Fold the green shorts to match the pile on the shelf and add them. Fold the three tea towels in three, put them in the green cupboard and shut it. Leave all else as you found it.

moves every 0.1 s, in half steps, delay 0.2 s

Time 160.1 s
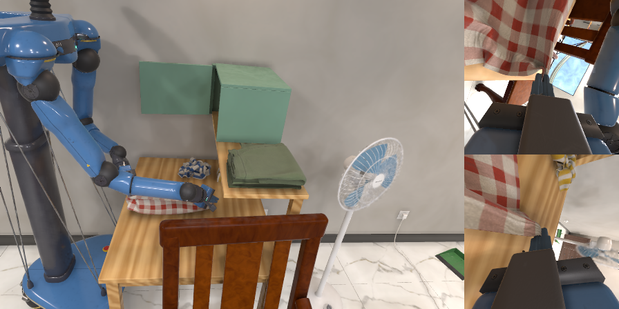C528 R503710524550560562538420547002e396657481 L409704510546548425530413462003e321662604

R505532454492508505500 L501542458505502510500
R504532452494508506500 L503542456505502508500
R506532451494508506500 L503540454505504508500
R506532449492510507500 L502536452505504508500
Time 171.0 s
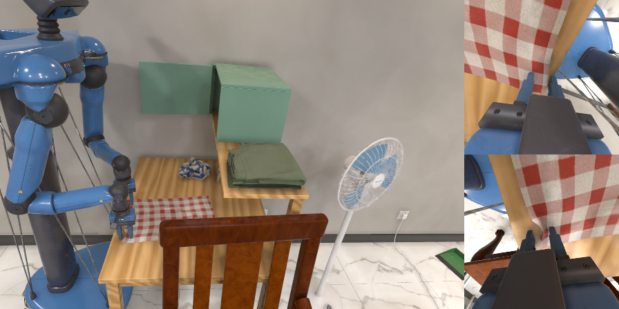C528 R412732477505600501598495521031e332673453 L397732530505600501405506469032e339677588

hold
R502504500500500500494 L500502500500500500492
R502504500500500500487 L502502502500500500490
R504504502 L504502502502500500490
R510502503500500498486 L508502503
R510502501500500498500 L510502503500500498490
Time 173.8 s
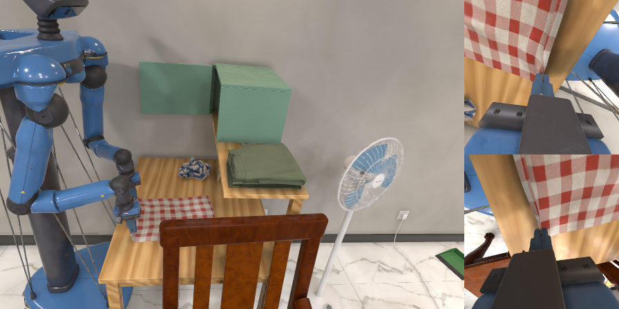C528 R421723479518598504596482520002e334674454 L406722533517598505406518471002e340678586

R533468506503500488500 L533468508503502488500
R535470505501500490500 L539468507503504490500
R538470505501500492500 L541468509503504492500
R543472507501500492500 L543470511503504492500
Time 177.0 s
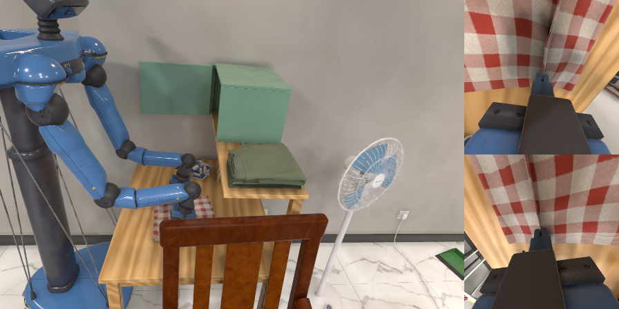C528 R462729486473596495594528520002e400673471 L450729543473596494406472480002e388674564

R504500498499500492510 L500502502502500494510
R510500499501500484524 L506502504503500486524
R512502501504500478500 L510504505506500477500
R516502501506500473530 L514502505508500471530
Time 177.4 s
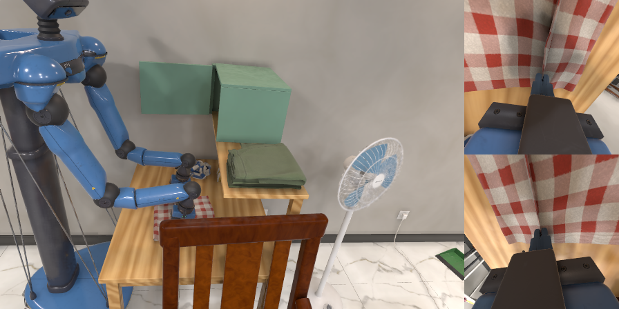C528 R463729486476597495595524520002e399674471 L451729543476597494405476480002e387674564

R522502502504500474500 L521500506508500473500
R527502506502500478521 L527502506504500480520
R531502508503500486500 L531502506503500488500
R533500508501500492500 L533502506501500492500
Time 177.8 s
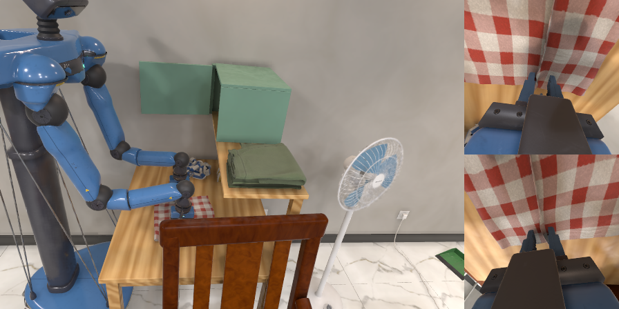C528 R468730487496600499598504521034e393676470 L456729544497600499402496479033e381676564

R533500506 L535500505
R533500508 L535498507
R541494507502502498500 L537494509502498498500
R547490509502504496497 L543490511502496496500
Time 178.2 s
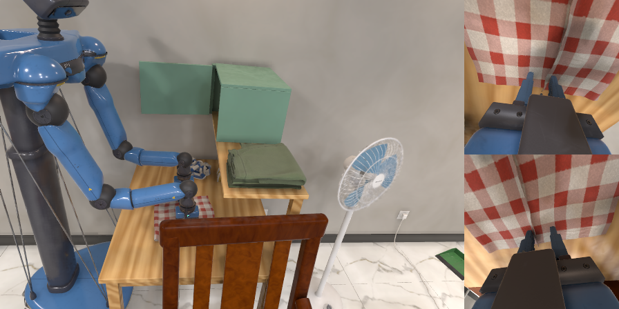C528 R474730488500600500598500521034e396675470 L463730546500600500402500479033e384675564

R549488508502506494500 L547488513502494494500
R553486510501508492500 L551486514502492494500
R553488508 L553488514502494496500
R551494508500504498500 L553492514500496498500
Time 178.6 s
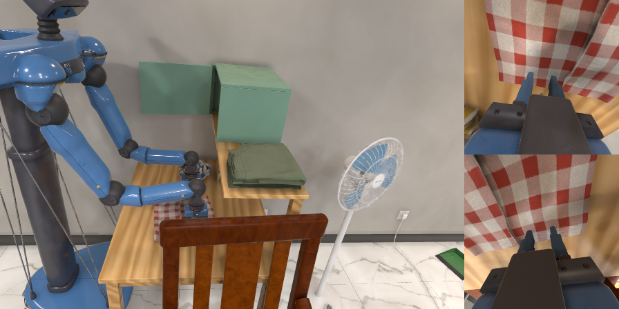C528 R485728490503600501598497517034e404671472 L473728548503600501403503476033e391673563

R549498506500504500500 L551498512500496500500
R547498507500504502500 L551498512500496500500
R538498505500504502500 L543498511500496500500
R526498504 L529498508
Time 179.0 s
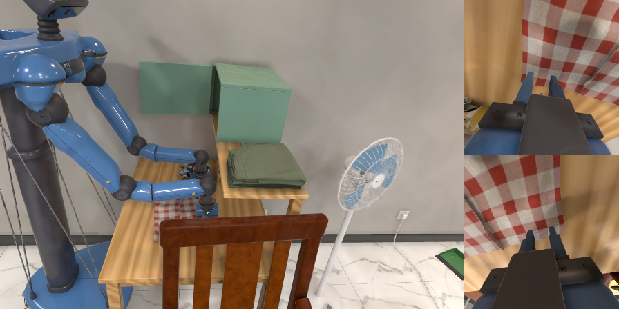C528 R496727492504600501599496514031e414665474 L484727551504600501404504472033e402667563

R514498503 L514498503
L504498500500500500500
hold
hold
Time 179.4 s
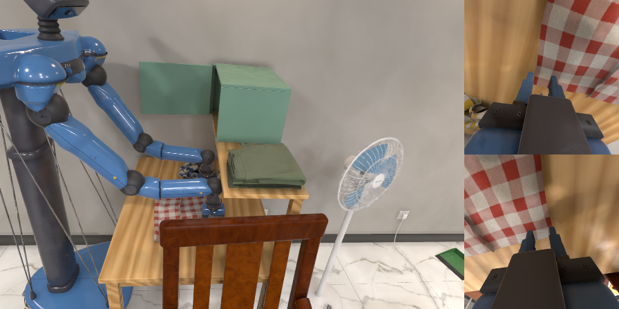C528 R502727493503600501599497513031e422660476 L490726553504600501404504471033e409662563

L498500500
hold
hold
R500500498
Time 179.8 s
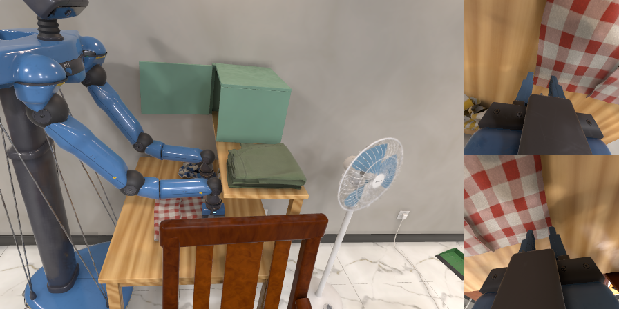C528 R502727493503600501599497513031e422660476 L490727553503600501404504471033e409662563

hold
hold
hold
R502502502500500502500 L502502502498500502500
R506504504498498506500 L502504502498500506500
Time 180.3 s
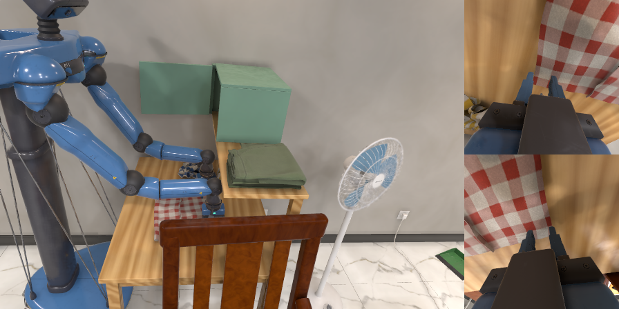C528 R502727492503600501599497513031e422660475 L490727553503600501404504471033e409662563

R510508505499496510500 L504508504499500508500
R511512507499496510500 L506510506497500510500
R508512505499496508500 L504514506497500508500
R504512504 L502514502498500504500
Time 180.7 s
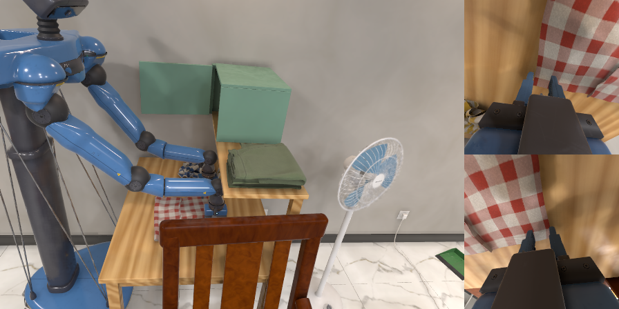C528 R503729494497600500599503515031e429654477 L491728553497600499404497471033e414659563

R500512502500500502500 L500512500
R498510500 L500508500
R500504500 L500506500500500500500
R500504500 L500504500
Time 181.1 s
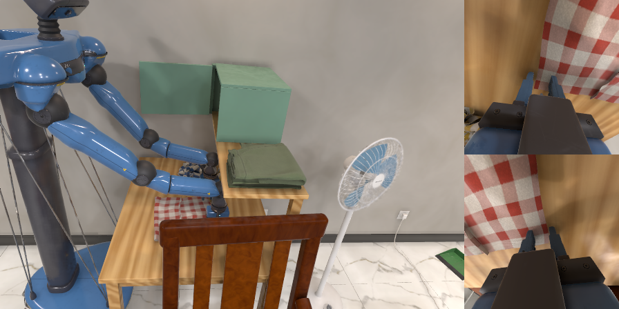C528 R504731494494600499599506516031e432650478 L491731554495600499405495471033e416657564

hold
hold
R498504498500500500494 L500502500500500500492
R498504498500500500488 L498502500500500502486
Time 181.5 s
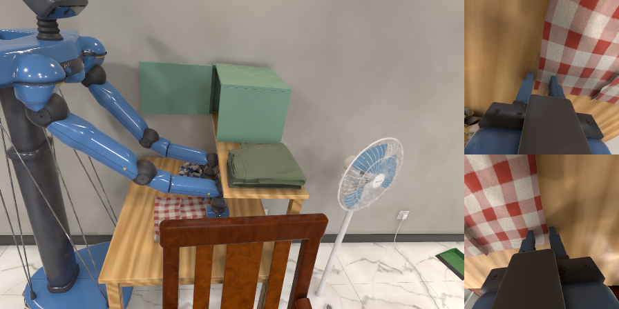C528 R504732494495600499599505516031e433649478 L491732554495600499405495471033e416656564

R496504498500500502500 L496502498
R492504499500500502481 L494502498500500502479
R490504499 L490502497
R490504499500500502495 L490502497498500502490
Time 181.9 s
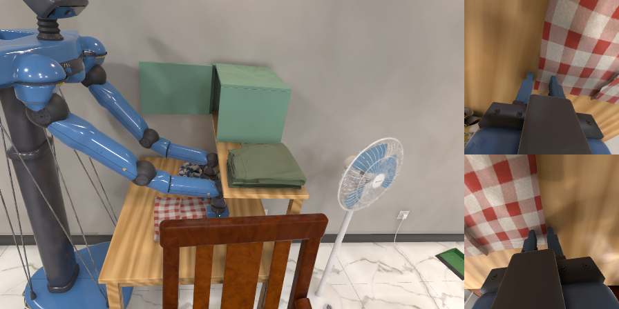C528 R504732494495600499599505516016e432650478 L491732554495600499405495471030e416656564

R490504497 L492502499498500502494
R492504499498500502495 L494502498500500502494
R492504499 L494502496500500500494
R492506499500500502500 L494502496
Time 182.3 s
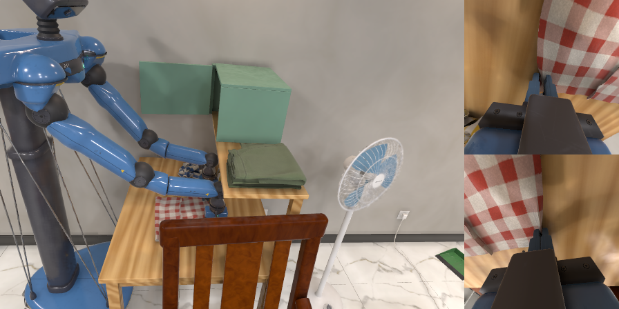C528 R502732494494600499599506516002e431652478 L489732553494600498405493471012e415657564

hold
L500504500500500502495
hold
L500502500500500500500
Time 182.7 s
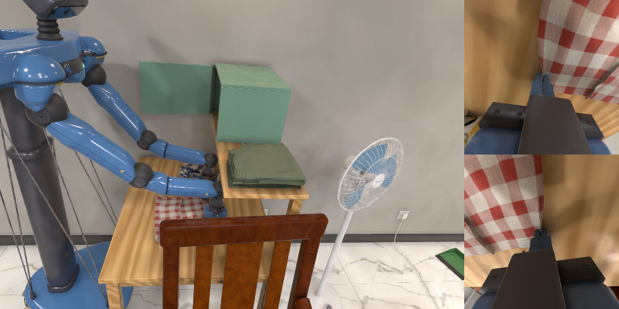C528 R501732494493600499599507516002e430652478 L488732553494600498405493471004e414659564

hold
hold
hold
hold
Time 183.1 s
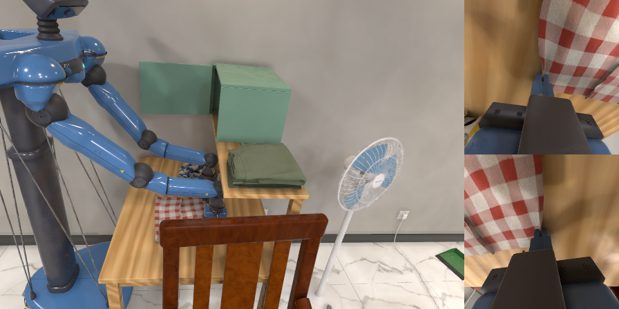C528 R501732494493600499599507516002e430652478 L488732553493600498405493471002e414658563

hold
R496502498500500498500 L498498500500500498500
R494496498502500496500 L496494500502500494500
R492490499501500492500 L494488498503500492500
R492482499501500490500 L494482498503500490500
R488480499501500490500 L490482499503500490500
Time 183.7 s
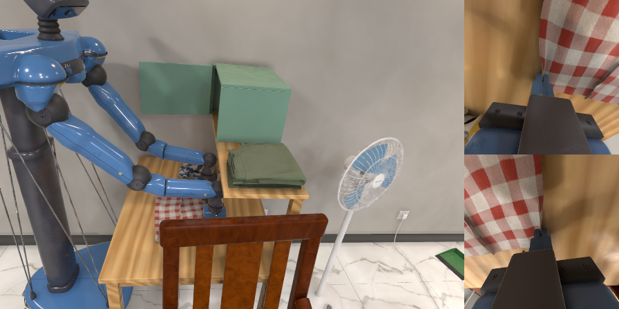C528 R501731493496600500599504516002e427655477 L488731553496600499404496471002e412660564

R488482497501498490500 L488482497501500490500
R488482497501498490500 L488482497503502490500
R486478497503500490500 L486480497503502490500
R480476496503500486500 L482476495503502488500
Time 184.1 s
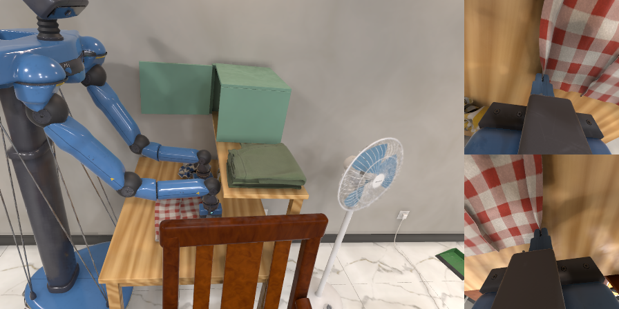C528 R498727493504600500599496516002e419662475 L485727552504600501404504471002e405665563

R475472494503500484500 L475472494505502486500
R473470494503500484500 L473470494505502484500
R473470494503500486500 L473470494505502484500
R471472494503498486500 L473472494505500486500
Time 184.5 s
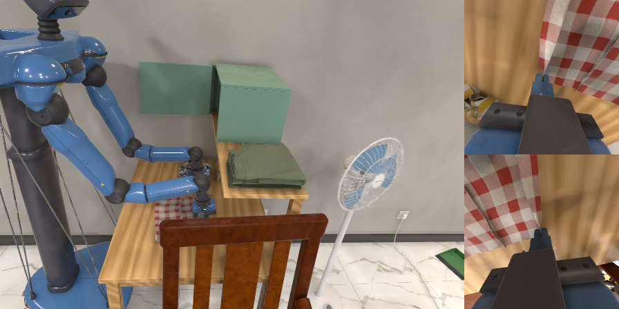C528 R494721492515599503598485516002e409669473 L481721551514599504405515473002e396671563

R471472494501498486500 L471472494505500488500
R469472494501500486500 L469472492503502488500
R465472493503500488500 L465474493503504488500
R461474491503498488500 L461474491503504488500
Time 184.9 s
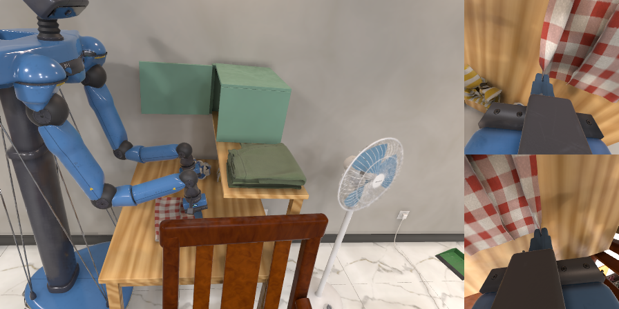C528 R487715491526596504595474517002e397674471 L475715550525596507407526474002e385675564

R459474491501498488500 L461474491503502490500
R459476491501500490500 L459478491503502490500
R459482491501500490500 L459482491503502490500
R457492491501498490500 L459492489501502490500
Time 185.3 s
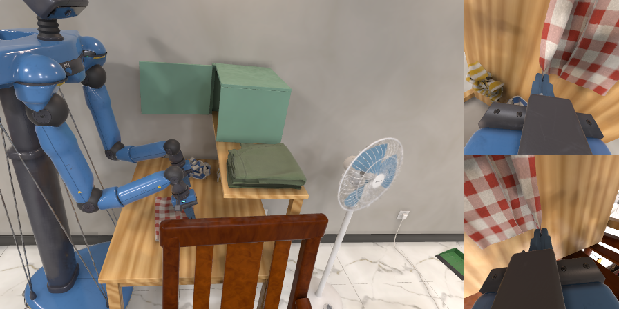C528 R477708488536593506592464517002e383679467 L465708548535593509410536477002e372679565

R455500491501498492500 L457502489501502492500
R457510491502500494500 L457510491502502494500
R459518491502500494500 L459516491502502494500
R461522491502500496500 L463522491502502496500
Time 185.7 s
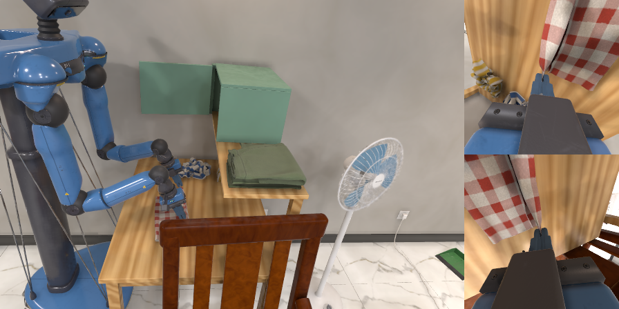C528 R469707487541591508589458517002e373680465 L457708545541591510412542479002e364680568

R463524491502500496500 L465522491502502496500
R465524493502498494500 L465524491500502496500
R465524493 L467524492500502496500
R469522494500500496500 L471520494502502496500
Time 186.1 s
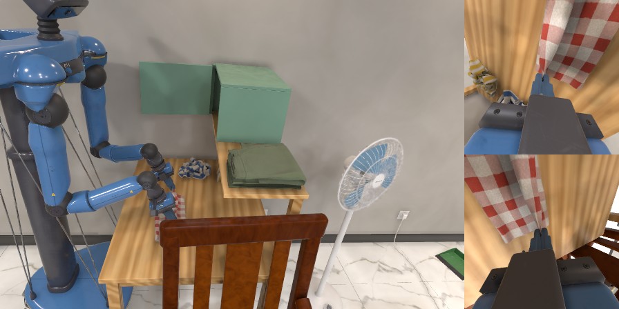C528 R460712485544589509588455517002e360680462 L448712543544589510413546481002e354680571

R476520496 L475520494
R480520496500500498500 L480520496500500498500
R482520495 L482520495
R480520496502500498500 L482520495500500498500
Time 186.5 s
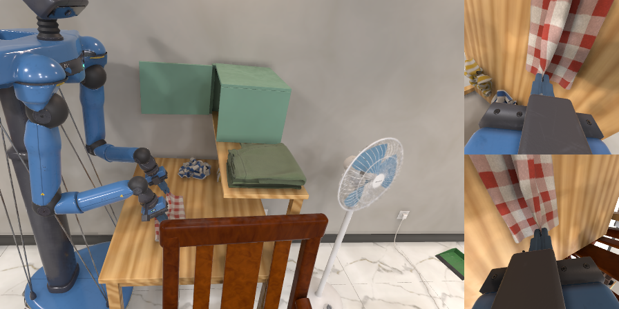C528 R454717484547588509586452517002e351679460 L442717542547588510414548482002e347680575

R480520496 L480520496
R480522496500500498500 L480520496500500498500
R482520495500500498500 L482518497502500496500
R486516497500500498500 L488514497
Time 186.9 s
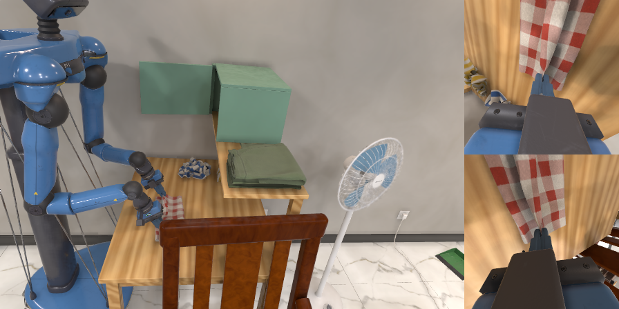C528 R450722483548587510586451517002e345678458 L438722541548587510415549482002e344679578

R490512499 L490512497500500500500
R492512499 L490512497
R492510499 L492512497
R492510497 L492512499
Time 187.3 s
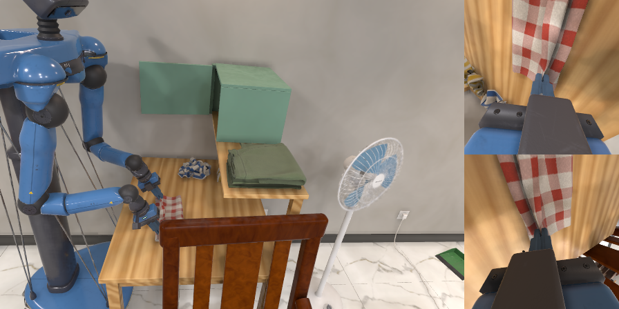C528 R447725482549587509585450517002e341677457 L435725540549587511415550482002e341679581

R492510497 L492510499
R492510499 L494508498
R494508500 L496506498
hold
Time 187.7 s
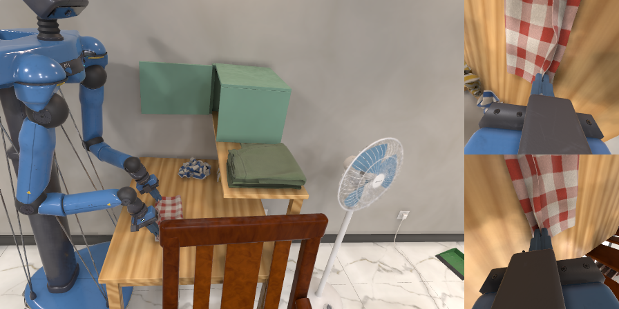C528 R445728481549587510585450517002e338676457 L433728540549587511415550482002e341678582

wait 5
L502500500
hold
hold
hold
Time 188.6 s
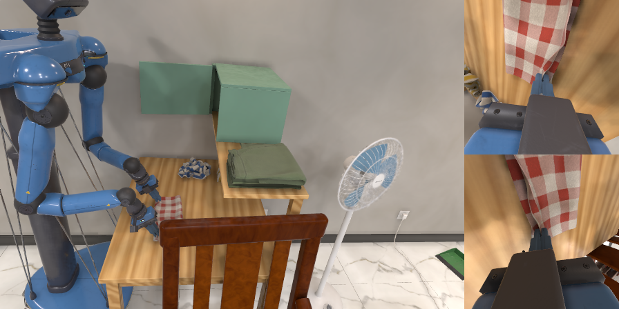C528 R444728481549587510585450517002e338676457 L433728540549587511415550482002e341678582

R498498498500500500510 L498500498500502500510
R494498498500500502519 L494498498500502502519
R488498497499500508500 L488496499499502508500
R484496497497500514526 L482496497497502514526
R478496496496500520500 L477496494496502520500
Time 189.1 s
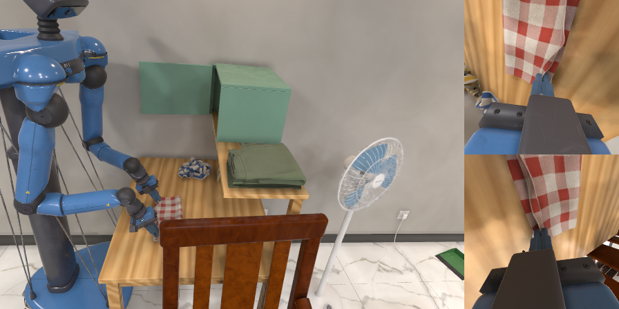C528 R444728481548587510585451517002e338676457 L432728540548587510415549483002e340678582

R473496494496500524525 L473496494494500525515
R476490496494500527500 L477490494494498527500
R480482500494500529506 L481482493494500529505
R488480501496500524500 L488480497496500524500
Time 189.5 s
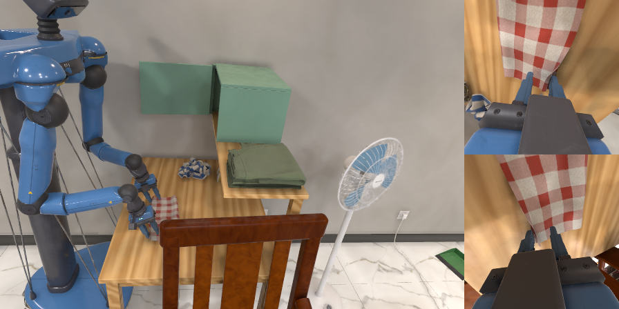C528 R439727480535593507592464518038e341677457 L427727539535593507408536482038e341679580

R494482502497504518500 L494482498497496516500
R498490502503520510500 L498490498495480508500
R500496500506540504500 L500496500492460503500
R500498500510558503500 L502498500490442499500
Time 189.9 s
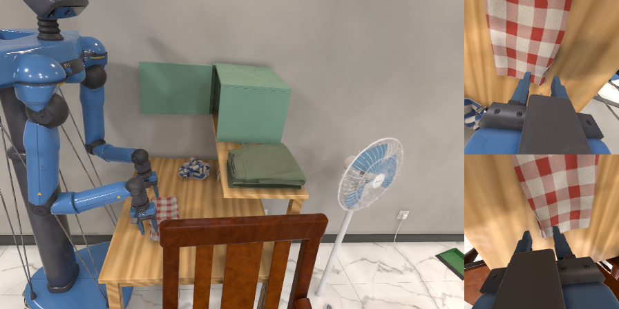C528 R436724480518598504597482518044e349679459 L425723538519598504404519480043e346680576

R502498502512572503500 L502498500488428497500
R504500502512578503500 L502500500486422497500
R504500500514578503500 L504500500486422497500
R502500500514578503500 L504500500488422497500
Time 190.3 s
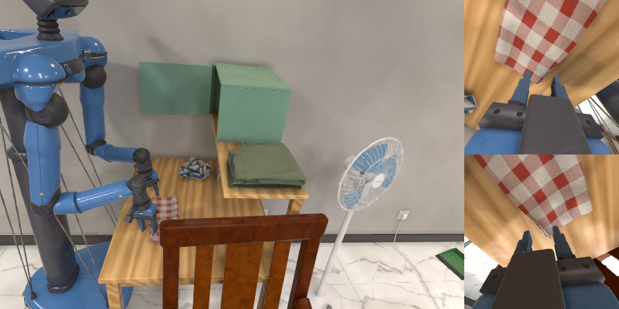C528 R436723481517599503596485475044e350679460 L425723538517598503421516441043e347680575

R502500500512578503500 L504498500488422497500
R502498500512578503500 L502498500486420497500
R502498502514580501500 L502500500486420497500
R504498502514580501500 L502500500486422497500
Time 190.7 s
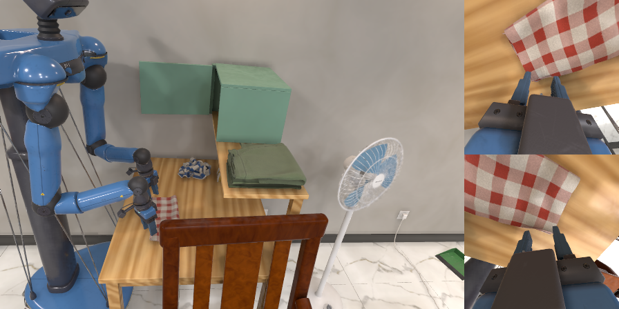C528 R437723481517599503564492424044e351679460 L426723537517598504469509405043e348680575

R504500500514578503500 L502500500486422497500
R502500500514578503500 L504498502486422497500
R502500502512578503500 L504498502486422499500
R502498502512578503500 L502500500486422499500
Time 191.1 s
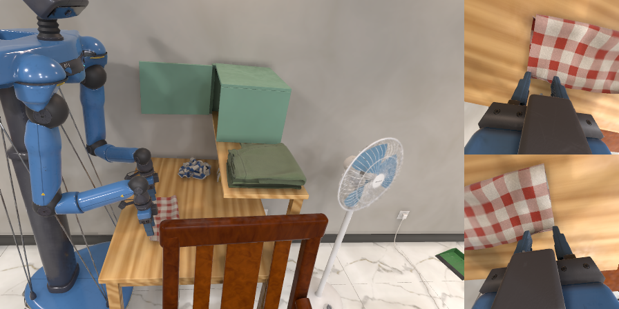C528 R438723481517598504509502400044e351679460 L426723537517598503530498404043e348680575

R504498500514578503500 L502500500488422497500
R504500500514578503500 L502498500488422497500
R502500500514578503500 L502498500486422497500
R502498500514578503500 L504500500486422497500
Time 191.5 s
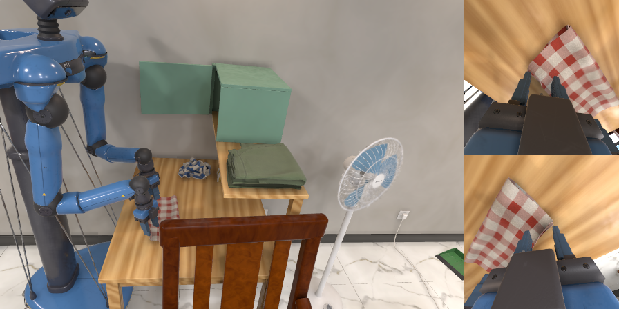C528 R438723481517599503444512418044e352679460 L427723538517598504583488445043e349680574

R502498502512576503500 L504500500488424497500
R502500502510564501500 L502498500490436497500
R502500500508550501500 L502498500490450499500
R500500500504528502500 L500500500494472498500
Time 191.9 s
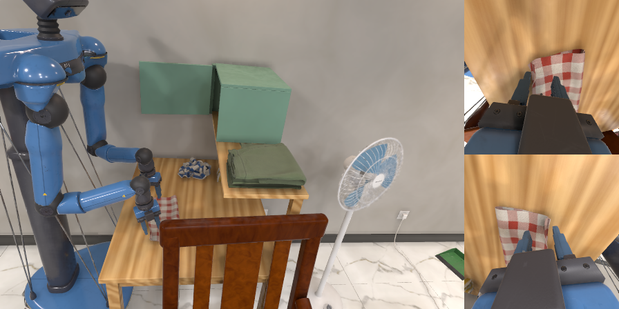C528 R439723481516599503411516458044e353679460 L428723538517598504598483495043e349680574

R500500500502510500500
hold
hold
R498504500500498502500 L498504500500500502500
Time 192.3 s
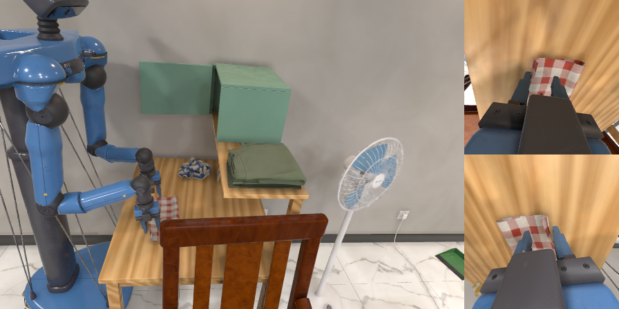C528 R439723481517599503403517482044e353679460 L428723538517598503597482519043e349680574

R498510502498496504500 L496510500500500504500
R498516502498496504500 L492516501498502506500
R496520502498496506500 L490520501498504506500
R496520502498496506500 L492522501498502504500
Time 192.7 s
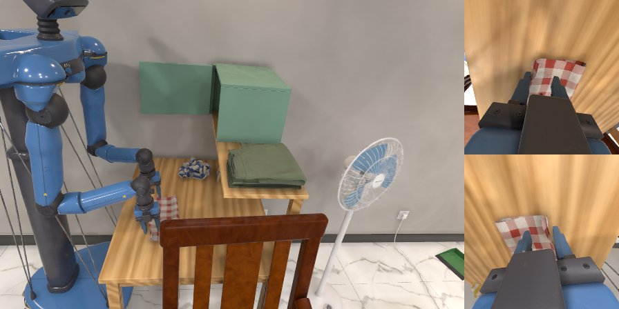C528 R439724481515599503403516480044e353679460 L427724538516599503597484519043e349680574

R498518502 L496520500
R500516500 L498516500500500502500
R500514500 L498514500
R500510500 L500510500
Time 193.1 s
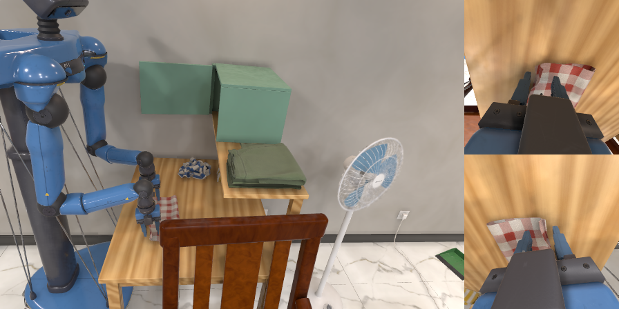C528 R438728482512599503403512478044e354680461 L426728538513599502598487518043e349680574

R500508500 L500508500
hold
R500504500 L498502500
hold
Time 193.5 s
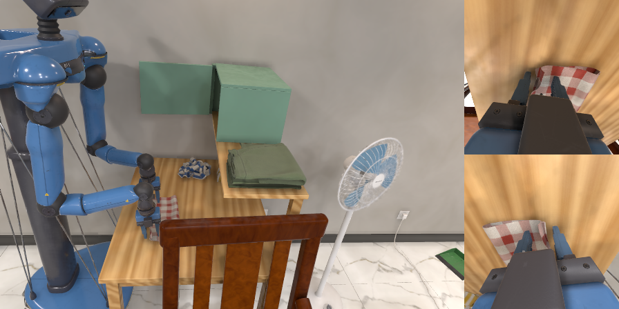C528 R438731482512599503403512478044e354680461 L426731538512599502598488518043e349680574

L500502500
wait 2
R500504500500500500492 L500502500500500500493
R502504500500500500485 L502502500500500500486
R504504502500500498500 L504502502500500498500
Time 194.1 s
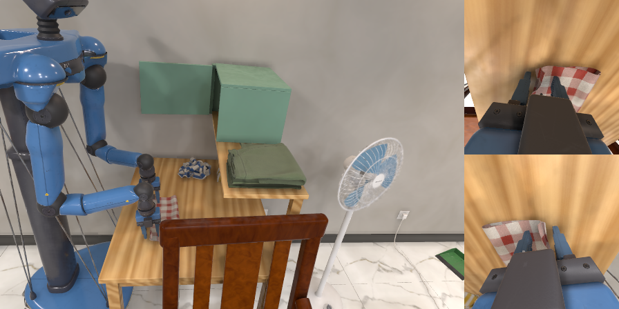C528 R438731482512599503403512478044e354680461 L426731538512599502598488518043e349680574

R508504501502500496477 L508502501500500498478
R510504503 L510502501500500498500
R510504503500500498482 L512502501500500496490
R510504501500500498500 L512500501502500496490
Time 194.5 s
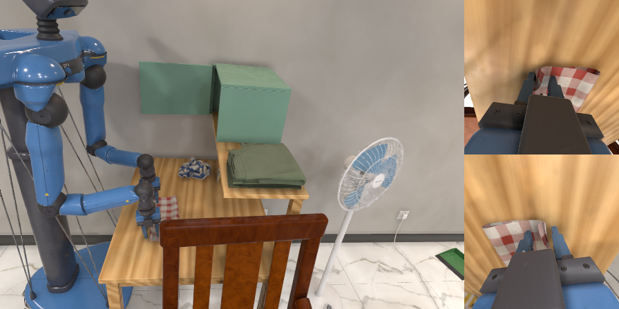C528 R439731482512599503403513478032e355680461 L426731538512599502598488518022e349680574

R510504501502500496493 L510502501502500498495
R510502501 L508502501
R508504501 L508502501
R508504501 L508504501500500498500
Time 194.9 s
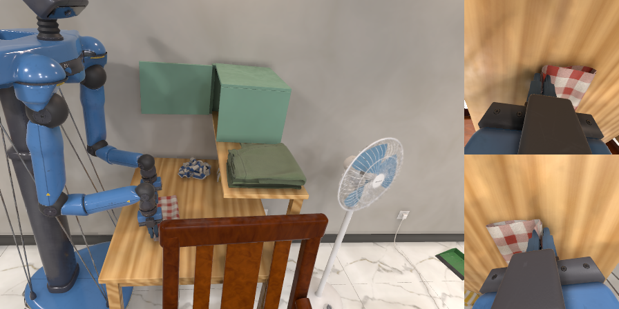C528 R441731482514599503404515478008e356680461 L428731538515599503597485518008e350680574

hold
hold
hold
R502504500500500500500
